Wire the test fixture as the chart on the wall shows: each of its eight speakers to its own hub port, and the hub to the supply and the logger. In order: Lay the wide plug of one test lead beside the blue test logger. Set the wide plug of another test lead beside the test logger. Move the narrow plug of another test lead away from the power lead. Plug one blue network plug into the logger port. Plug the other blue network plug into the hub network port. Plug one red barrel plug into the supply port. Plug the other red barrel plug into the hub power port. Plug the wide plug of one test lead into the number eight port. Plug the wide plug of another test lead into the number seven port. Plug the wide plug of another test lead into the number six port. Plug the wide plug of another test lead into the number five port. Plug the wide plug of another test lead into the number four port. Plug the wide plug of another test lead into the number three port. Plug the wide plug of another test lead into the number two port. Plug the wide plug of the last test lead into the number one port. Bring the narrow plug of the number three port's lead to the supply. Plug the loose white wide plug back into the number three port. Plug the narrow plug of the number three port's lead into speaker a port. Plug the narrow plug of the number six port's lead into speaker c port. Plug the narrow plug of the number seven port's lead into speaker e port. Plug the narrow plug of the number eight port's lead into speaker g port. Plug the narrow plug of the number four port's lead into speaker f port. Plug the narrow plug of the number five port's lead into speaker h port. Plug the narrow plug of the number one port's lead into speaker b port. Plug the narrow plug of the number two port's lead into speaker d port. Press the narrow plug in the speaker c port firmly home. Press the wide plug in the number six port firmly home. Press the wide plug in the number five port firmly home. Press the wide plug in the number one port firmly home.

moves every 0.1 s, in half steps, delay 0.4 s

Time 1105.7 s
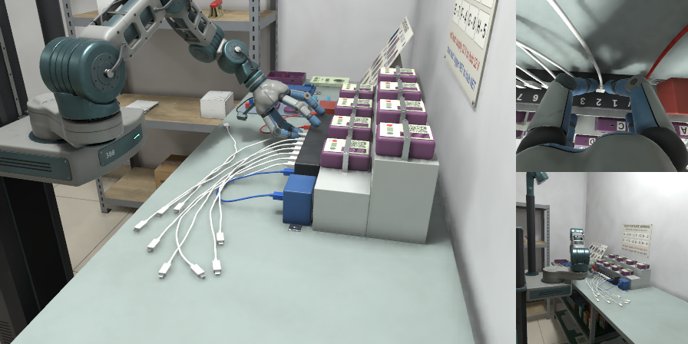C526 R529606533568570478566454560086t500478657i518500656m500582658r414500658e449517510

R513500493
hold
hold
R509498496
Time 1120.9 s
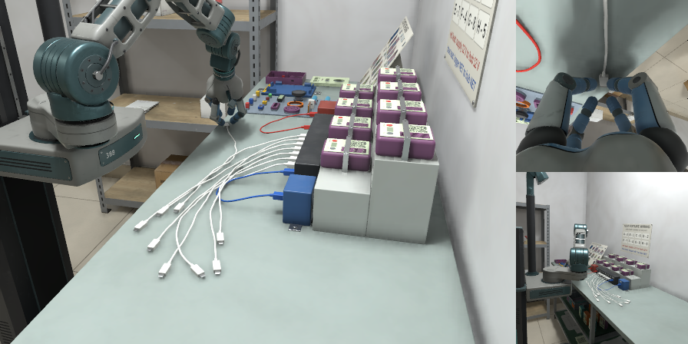C526 R476611577497590543414476544030t500476658i524500657m500524658r476500658e450509500

R500500500
hold
hold
hold
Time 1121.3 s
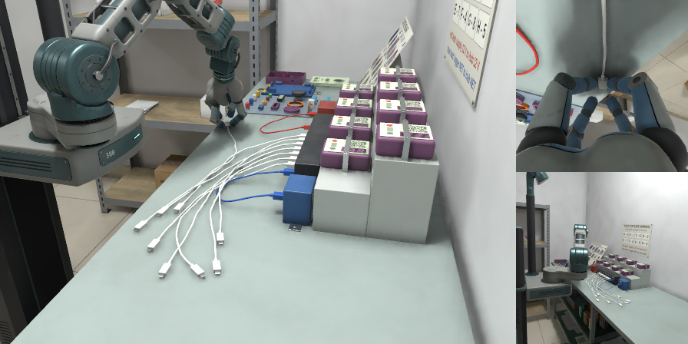C526 R476613577497590543414476545030t500476658i524500657m500524658r476500658e450510500

Rt500505500i495500500m500495500r505500500
hold
Rt500505500i495500500m500495500r505500500
Rt500505500i495500500m500495500r505500500
Rt500505500i495500500m500495500r505500500
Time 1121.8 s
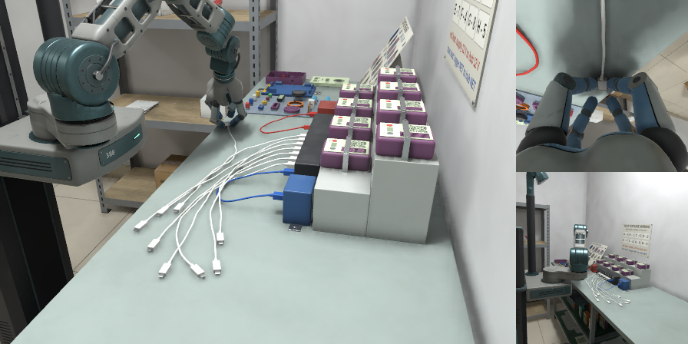C526 R476613577497590543414476545029t500476658i524500657m500524658r476500658e450510500

Rt500506500i495500500m500495500r505500500
Rt500501500i495500500m500494500r505500500
Ri497500500m500494500r505500500
Ri499500499m500494500r506500500
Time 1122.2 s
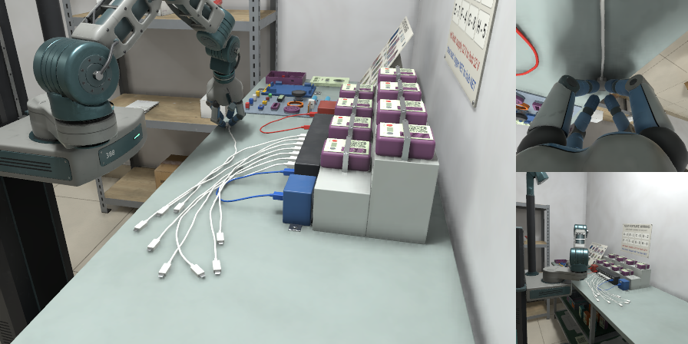C526 R476613577497590543414476545018t500482658i519500658m500518658r481500658e450510500

Rm500494500r506500500
Rt500503499i498500499m500496499r505500499
Rt500506497i493500497m500494496r506500496
Rt500509496i488500495m500489493r511500493
